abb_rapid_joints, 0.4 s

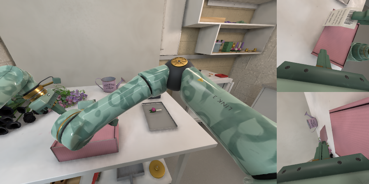R joints 120 7 -110 107 80 -112 64, 570 -7 1087, 89 -14 -43, -41 11 -90, 0. L joints 91 15 -49 47 126 -124 -17, 643 115 1059, -2 -48 -88, -100 1 1, 0. Torso joints 293. Base. Head -24 27. Camera 168 -37 1359, 81 -37 -45, -41 -91 0
T_ROB_R: MoveAbsJ [119.9,6.8,-109.6,107.2,80.3,-111.6,63.7], vmax, fine, tool0;
T_ROB_R: g_MoveTo 0.2;
T_ROB_L: MoveAbsJ [91.5,14.6,-48.9,47.3,125.9,-123.8,-17.0], vmax, fine, tool0;
T_ROB_L: g_MoveTo 0.0;
Set_torso [293.5];
Set_base [0.0,0.0,0.0];
Set_head [-24.4,26.8];

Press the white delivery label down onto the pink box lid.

T_ROB_R: MoveAbsJ [119.4,-0.9,-109.1,103.4,84.3,-115.0,68.1], vmax, fine, tool0;
T_ROB_R: g_MoveTo 0.0;
T_ROB_L: MoveAbsJ [91.4,14.7,-48.9,47.7,125.9,-123.7,-16.7], vmax, fine, tool0;
T_ROB_L: g_MoveTo 0.3;
